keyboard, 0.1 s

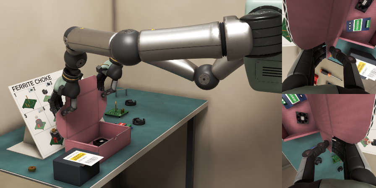R -161 498 1705, -40 91 11, -75 -39 54, 0, tips 0 -8 145, 23 9 146, 0 9 146, -23 9 146. L -289 499 1477, -30 91 29, 86 39 -33, 0, tips 0 9 145, 23 -8 146, 0 -8 147, -23 -9 147. Base. Camera 1530, 0 28 96, 100 0 0

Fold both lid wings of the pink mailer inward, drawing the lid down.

R> d2 f1 s1 k2 e4 L> d1 i1 q4 l2
